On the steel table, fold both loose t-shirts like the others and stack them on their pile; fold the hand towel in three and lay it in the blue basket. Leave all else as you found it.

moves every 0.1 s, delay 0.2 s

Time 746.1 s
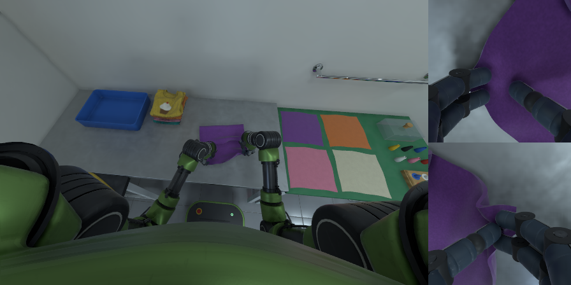C561 R538683333500600500556500417000t500492644i512505647m488500644e550657238 L489693327500600500572500569014t500516646i512485646m488485646e434656242 E505562

Lt500494500i500505500m500505500
Lt500495500i500504500m500505500
Lt500494500i500505500m500505500
Lt500494500i500505500m500505500
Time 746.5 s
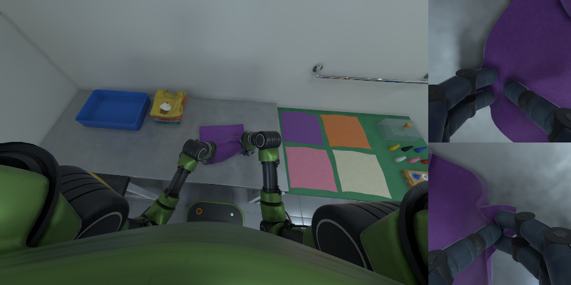C561 R538683333500600500556500417000t500493644i512505647m488500644e550657238 L489693327500600500572500569004t500511646i512490646m488490646e434656242 E505562

Lt500494500i500505500m500505500
Lt500500499i500505500m500505500
Li500506500m500505500
Lt500495498i500503499m500503499
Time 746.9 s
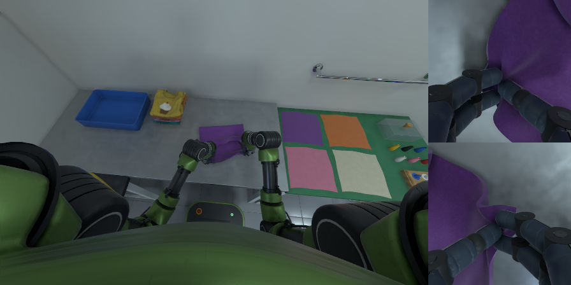C561 R538683333500600500556500417000t500493643i512505647m488500644e550657238 L489693327500600500572500569000t500508646i512495647m488496647e434656242 E505562

Lt500487496i500506497m500506497
Lt500482492i500509494m500509494
Lt500482491i500511494m500511494
hold
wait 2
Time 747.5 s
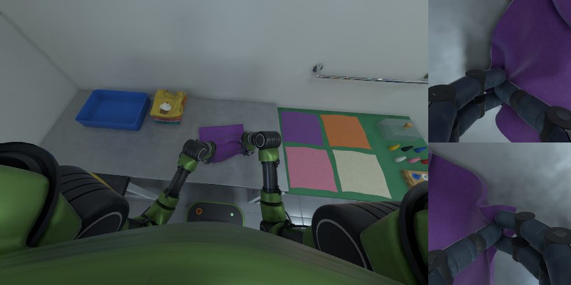C561 R538683333500600500556500417000t500493643i512505647m488500644e550657238 L489693327500600500572500569000t500504645i512497646m488498646e434656242 E505562

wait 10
L498500499500501500500
L497497500500502500500
L496492501500504500500
L495488501500507500500
L494484502500508500500
L494483502500508500500
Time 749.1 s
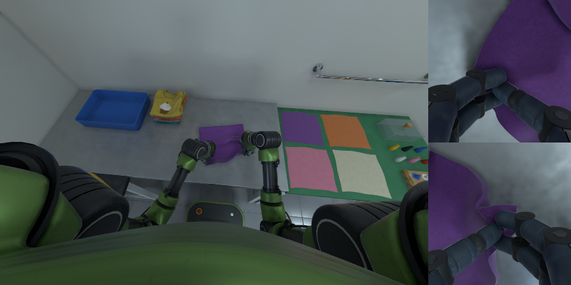C561 R538683333500600500556500417000t500493643i512505647m488500644e550657238 L488691327500600500575500566000t500502644i512497646m488498646e434656242 E505562

L495486502500507500500
L496490501500505500500t500496498i500504498m500504498
L498494500
Lt500495497
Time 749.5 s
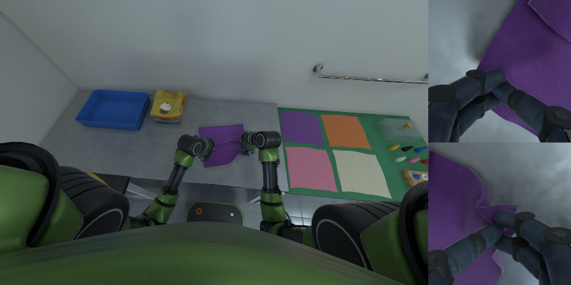C561 R538683333500600500556500417000t500493643i512505647m488500644e550657238 L486687328500600500580500560000t500502644i512497646m488498646e435656243 E505562

Lt500494497i500505498m500505498
Lt500497499i500502499m500502499
Lt500499500i500501500m500501500
Lt500500499i500500501m500501500
Lt500500499i500501500m500501500
Li500501500m500500499
Lt500498499i500501499m500501499
